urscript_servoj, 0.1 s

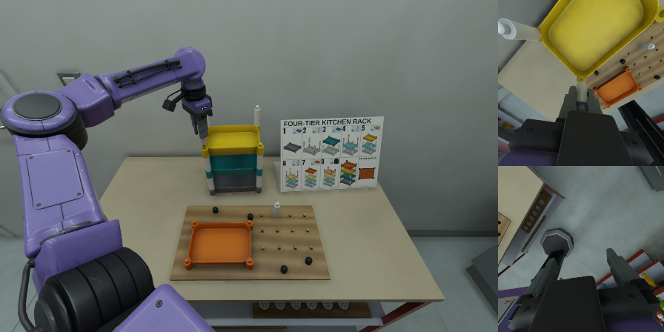R joints 165 -15 -52 100 52 -99 -23, 372 -454 475, 0 0 -100, 0 -100 0, 94. L joints 150 66 26 78 -35 -106 21, 494 539 317, 0 0 -100, -20 -98 0, 21. Torso joints 833. Base. Head 38 44. Camera 115 51 734, 57 44 -69, 61 -79 0
servoj([2.8763, -0.2681, -0.9044, 1.7525, 0.9078, -1.7321, -0.3964]) # right
rq_move(0) # right
servoj([2.6097, 1.1464, 0.4463, 1.3577, -0.6041, -1.8521, 0.3632]) # left
rq_move(199) # left
set_torso([0.833])
set_base([0.000, 0.000, 0.0000])
set_head([0.6564, 0.7612])

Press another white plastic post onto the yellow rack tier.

servoj([2.5930, 1.1670, 0.4379, 1.3836, -0.6430, -1.8039, 0.3519]) # left
rq_move(255) # left
set_head([0.6536, 0.7611])
